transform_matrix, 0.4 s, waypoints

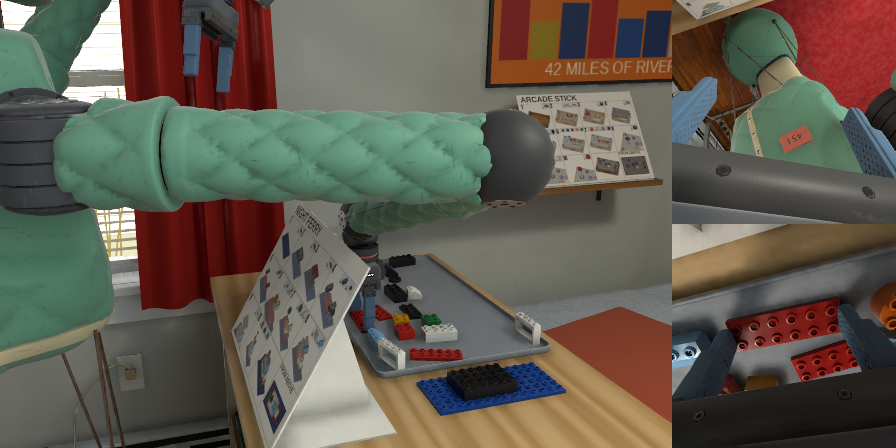R 660 -104 824, 0 0 -100, 35 94 0, 89. L 364 -90 1310, -21 -15 -97, -72 -65 26, 110. Base. Camera -42 -1020 1336, 55 79 -27, 82 -58 -2
right matrix: -0.937 0.350 0.004 0.660 0.350 0.937 0.001 -0.104 -0.003 0.002 -1.000 0.824; gripper: 0.089
left matrix: 0.664 -0.717 -0.211 0.364 -0.747 -0.648 -0.149 -0.090 -0.030 0.257 -0.966 1.310; gripper: 0.110
base: 0.000 0.000 0.000

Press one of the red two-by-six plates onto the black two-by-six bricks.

right matrix: -0.932 0.363 0.002 0.660 0.363 0.932 0.003 -0.105 -0.001 0.003 -1.000 0.825; gripper: 0.079
left matrix: 0.664 -0.717 -0.212 0.364 -0.747 -0.648 -0.150 -0.091 -0.030 0.258 -0.966 1.310
base: 0.000 -0.001 0.000
